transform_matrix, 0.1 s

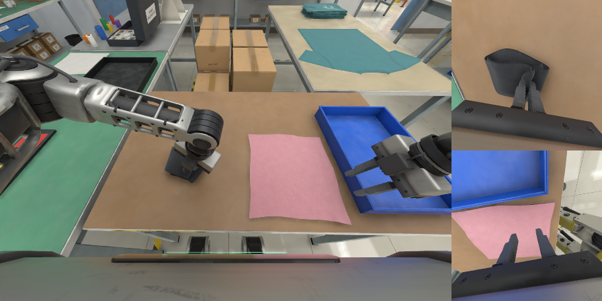R 258 -318 903, 6 29 -96, -100 -4 -7, 38. L 344 101 836, 16 30 -94, -45 -83 -34, 7. Base. Head 0 55. Camera 112 0 1247, 57 0 -82, 0 -100 0
right matrix: 0.055 -0.997 0.056 0.258 -0.957 -0.037 0.288 -0.318 -0.285 -0.070 -0.956 0.903; gripper: 0.038
left matrix: 0.879 -0.449 0.161 0.344 -0.477 -0.825 0.303 0.101 -0.003 -0.343 -0.939 0.836; gripper: 0.007
base: 0.000 0.000 0.000
head: 0.000 0.960

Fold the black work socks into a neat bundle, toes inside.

right matrix: -0.044 -0.997 0.058 0.235 -0.958 0.059 0.282 -0.355 -0.285 -0.043 -0.958 0.902
left matrix: 0.878 -0.450 0.161 0.344 -0.478 -0.825 0.302 0.101 -0.003 -0.342 -0.940 0.836; gripper: 0.005
